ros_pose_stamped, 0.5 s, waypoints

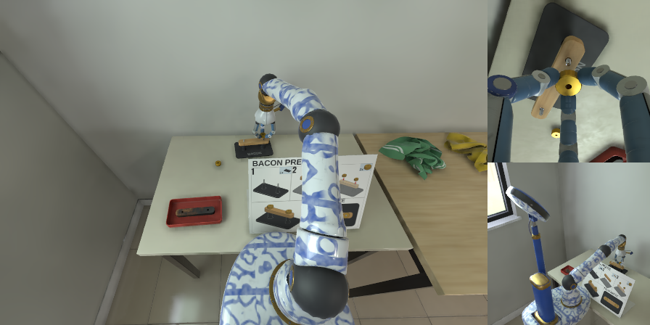R 678 50 967, 0 1 -100, -100 -4 0, 22, tips 0 -20 146, 17 9 146, -17 9 146. Base. Head -1 52. Camera 16 150 1595, 62 -1 -79, -1 -100 0
pose: {position: {x: 0.6779, y: 0.0497, z: 0.9675}, orientation: {x: -0.722, y: 0.692, z: 0.001, w: 0.004}}
gripper: {position: 0.0224}
thumb: {thumb_x: 0.0000, thumb_y: -0.0196, thumb_z: 0.1456}
index: {index_x: 0.0167, index_y: 0.0093, index_z: 0.1459}
middle: {middle_x: -0.0166, middle_y: 0.0090, middle_z: 0.1460}
base: {forward: 0.0000, left: 0.0000, turn_left: 0.000}
head: {pan: -0.014, tilt: 0.904}

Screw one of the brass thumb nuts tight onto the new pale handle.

pose: {position: {x: 0.6809, y: 0.0444, z: 0.9650}, orientation: {x: -0.722, y: 0.692, z: 0.000, w: 0.005}}
gripper: {position: 0.0076}
thumb: {thumb_x: 0.0000, thumb_y: -0.0110, thumb_z: 0.1422}
index: {index_x: 0.0055, index_y: 0.0032, index_z: 0.1402}
middle: {middle_x: -0.0034, middle_y: 0.0028, middle_z: 0.1397}
base: {forward: 0.0001, left: 0.0000, turn_left: 0.000}
head: {pan: -0.016, tilt: 0.903}
